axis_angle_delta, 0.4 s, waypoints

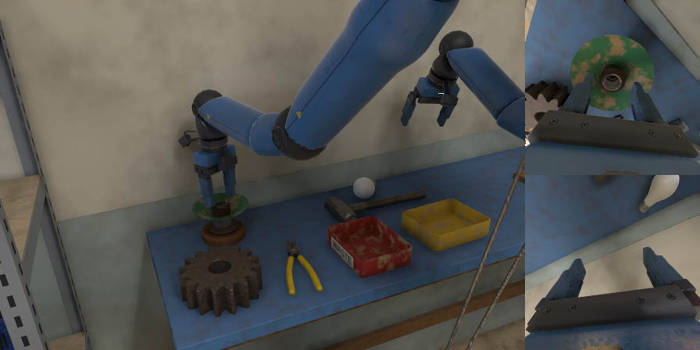R 615 -216 210, 42 0 -91, 24 96 11, 94. L 625 365 112, -1 0 -100, 46 -89 -1, 61. Base. Camera -359 586 595, 87 -30 -40, -35 -93 -7

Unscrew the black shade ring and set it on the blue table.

right position: 0.0 0.0 0.0
left position: 0.0 -0.1 -2.5; rotation: -0.11 -0.54 0.83 0.1
base: 0.0 0.0 0.0
